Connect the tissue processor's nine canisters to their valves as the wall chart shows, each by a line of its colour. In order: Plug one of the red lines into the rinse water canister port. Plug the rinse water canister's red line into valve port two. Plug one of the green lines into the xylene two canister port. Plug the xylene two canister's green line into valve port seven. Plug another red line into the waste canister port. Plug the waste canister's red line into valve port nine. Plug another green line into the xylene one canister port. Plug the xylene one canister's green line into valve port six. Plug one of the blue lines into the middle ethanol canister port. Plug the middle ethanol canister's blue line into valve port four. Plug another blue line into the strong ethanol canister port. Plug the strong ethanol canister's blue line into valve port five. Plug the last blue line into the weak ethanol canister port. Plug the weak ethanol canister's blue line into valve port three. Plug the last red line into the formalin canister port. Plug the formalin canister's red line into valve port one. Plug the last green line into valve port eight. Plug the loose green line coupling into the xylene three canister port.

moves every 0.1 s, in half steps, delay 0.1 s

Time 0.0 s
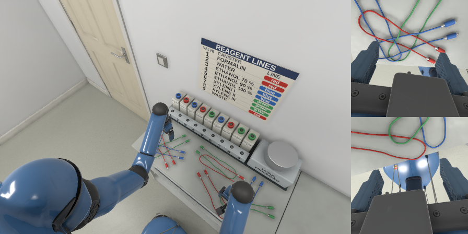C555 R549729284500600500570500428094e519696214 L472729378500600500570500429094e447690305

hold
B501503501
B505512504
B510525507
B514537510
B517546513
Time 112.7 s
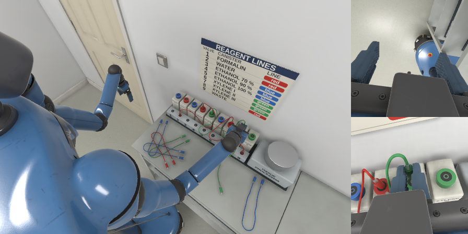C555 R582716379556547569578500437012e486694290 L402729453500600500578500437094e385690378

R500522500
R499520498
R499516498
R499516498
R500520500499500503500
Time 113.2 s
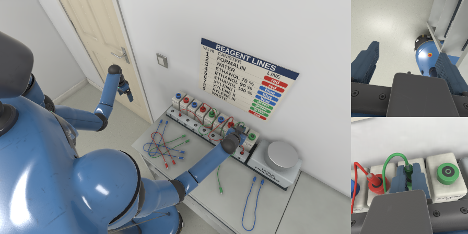C555 R581721379556547569578500437012e486694290 L402729453500600500578500437094e385690378

R499530498495500504500
R499544498493500505500
R499556498492500507500
R499558498489500510500
R499554498
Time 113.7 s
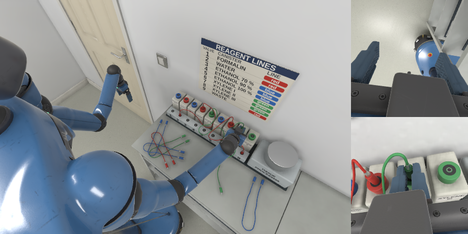C555 R581723379556545569578499437012e486694290 L400729453500600500578500437094e385690378

R499532498492498507500
R499516498497498503500
R499504498499500503500
R499494498500500500500
R499492498
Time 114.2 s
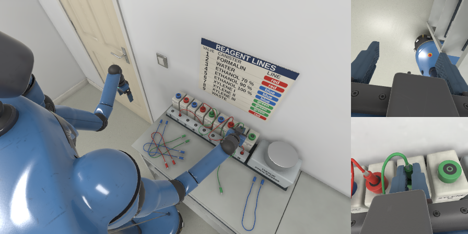C555 R582723379556547569578500437012e485695290 L402729454500600500578500437094e385691378

hold
hold
hold
R499492498502500499522
hold
hold
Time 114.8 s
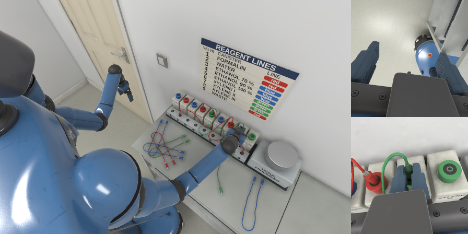C555 R582723379555547569578500437012e486694290 L402729454500600500578500437094e385690378

hold
hold
hold
R492502490
R480498475
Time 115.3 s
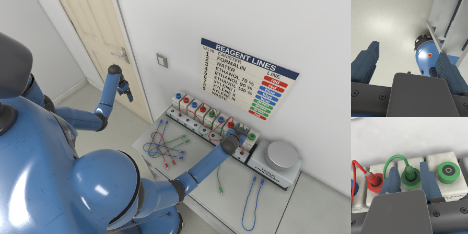C555 R581722379556546569578500437034e485695289 L401729453500600500578500437094e385690378

R465490455
R446486434
R436488419494500500500
R434496411481498501500
R443512412463494505504
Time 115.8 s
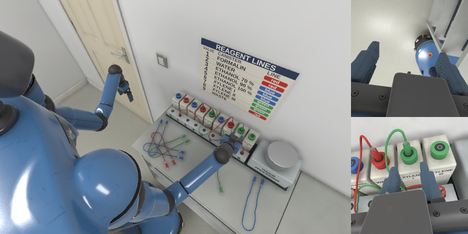C555 R569720363556549567578498437034e469699276 L402729453500600500578500437094e385690378

R458532419443490508500
R469544426431486510507
R474550429428482513500
R475548430428480518504
R473546431428480520500
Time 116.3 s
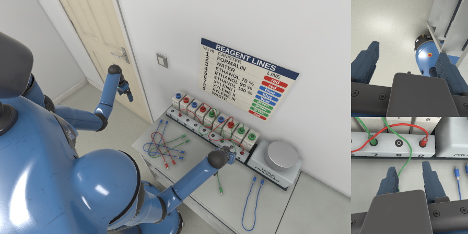C555 R558729341543583536586474456045e469699277 L402729454500600500578500437094e385690378

R473546431430478523503
R472546429431476527500
R473546431432476529503
R473546431435476532500
R477546432441478532500
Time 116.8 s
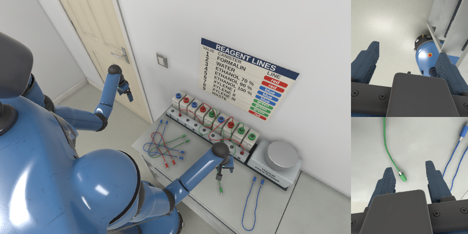C555 R550742322519597483598479493051e478697284 L402729453500600500578500437094e385690378

R482548434453482528500
R488546443467488520500
R493538458483494512500
R499524475491496505500
R500510489
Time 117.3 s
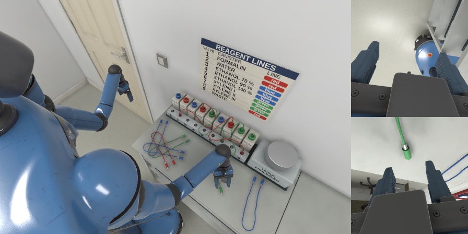C555 R547754307504589454600500509051e481696286 L402729453500600500578500437094e385690378

R499500498500500500500
hold
hold
R500516500500500500483
R500534500
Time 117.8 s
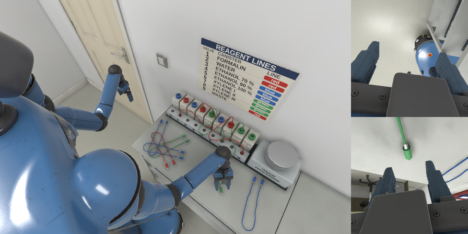C555 R547754307504588453600500509051e481696286 L402729453500600500578500437094e385690378

R500536500
R500530500
R500528500
R499524498
R499512498
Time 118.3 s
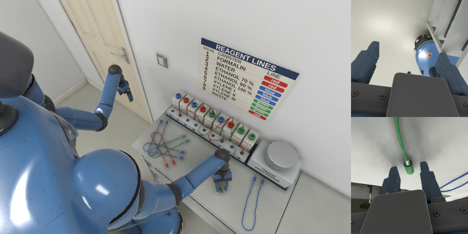C555 R547763307504588453600500509034e482696287 L402729453500600500578500437094e385690378

hold
R500504500500500500466
hold
hold
hold
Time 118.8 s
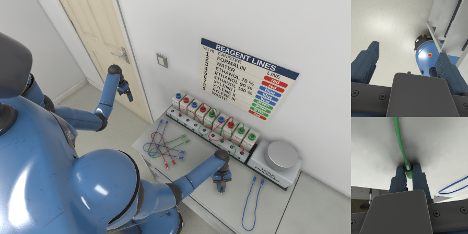C555 R547765307504588453600500509012e482696287 L401729453500600500578500437094e385690378

hold
hold
R502484499507502495500
R501460502513506489500
R498434511523512481500
R492422526533518473500
